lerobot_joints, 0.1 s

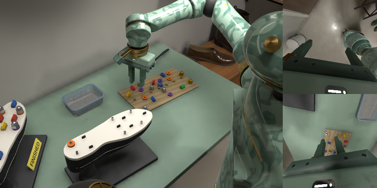R joints 122 63 -111 113 -113 101 -55, 462 -310 154, 0 1 -100, 95 -30 0, 31. L joints 126 13 70 109 23 116 14, 202 580 301, 0 0 -100, 0 -100 0, 110. Torso joints 258. Base. Camera 273 466 787, 16 -74 -66, -97 -23 2
{"right_j1.pos": 122.3, "right_j2.pos": 62.8, "right_j3.pos": -111.0, "right_j4.pos": 113.3, "right_j5.pos": -113.2, "right_j6.pos": 101.0, "right_j7.pos": -55.2, "right_grip.pos": 28, "left_j1.pos": 126.4, "left_j2.pos": 12.7, "left_j3.pos": 69.6, "left_j4.pos": 109.1, "left_j5.pos": 23.2, "left_j6.pos": 116.1, "left_j7.pos": 13.9, "left_grip.pos": 100, "t1.pos": 257.8, "forward.pos": 0.0, "left.pos": 0.0, "turn_left.pos": 0.0}

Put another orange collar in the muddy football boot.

{"right_j1.pos": 122.5, "right_j2.pos": 71.3, "right_j3.pos": -113.3, "right_j4.pos": 114.0, "right_j5.pos": -116.5, "right_j6.pos": 101.2, "right_j7.pos": -60.0, "right_grip.pos": 28, "left_j1.pos": 126.4, "left_j2.pos": 12.7, "left_j3.pos": 69.6, "left_j4.pos": 109.1, "left_j5.pos": 23.3, "left_j6.pos": 116.1, "left_j7.pos": 13.9, "left_grip.pos": 100, "t1.pos": 257.8, "forward.pos": -0.1, "left.pos": -0.1, "turn_left.pos": 0.0}
